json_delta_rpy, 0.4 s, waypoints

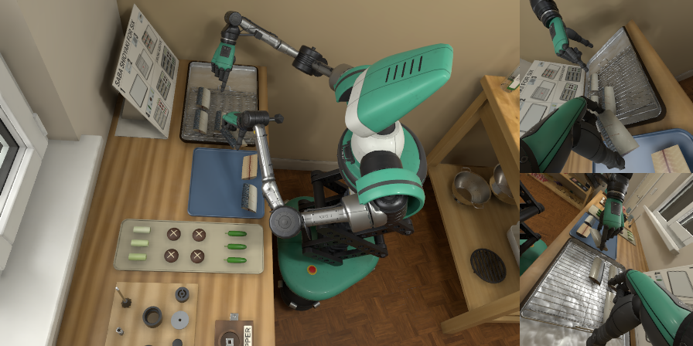R 528 -384 116, 0 -1 -100, 25 97 -1, 71, tips 15 -12 123, 16 103 125, 6 44 75, -10 40 66, -22 39 60. L 497 -137 82, 20 11 -97, -34 94 4, 59, tips 16 4 125, 15 -96 126, 6 -45 63, -10 -43 56, -22 -42 51. Base. Camera 559 724 1191, -12 -53 -84, -99 3 12

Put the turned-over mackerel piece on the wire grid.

{"right": {"position": {"x": -0.1, "y": 0.0, "z": 0.1}, "thumb": {"thumb_x": 0.0, "thumb_y": 0.7, "thumb_z": 0.4}, "index": {"index_x": 0.0, "index_y": 2.6, "index_z": -1.0}, "middle": {"middle_x": 0.0, "middle_y": 0.0, "middle_z": -0.8}, "ring": {"ring_x": 0.0, "ring_y": 0.0, "ring_z": 0.1}, "little": {"little_x": 0.2, "little_y": 0.0, "little_z": 0.1}}, "left": {"position": {"x": -24.9, "y": -71.2, "z": -2.8}, "rotation": {"roll": -2.5, "pitch": 0.5, "yaw": -25.1}, "grip": 0.46, "thumb": {"thumb_x": 0.4, "thumb_y": -17.6, "thumb_z": 2.0}, "index": {"index_x": 0.0, "index_y": 16.8, "index_z": 2.0}, "middle": {"middle_x": 0.0, "middle_y": 0.0, "middle_z": 0.8}, "ring": {"ring_x": -0.1, "ring_y": -0.2, "ring_z": -0.4}, "little": {"little_x": 0.3, "little_y": 0.0, "little_z": 0.1}}}
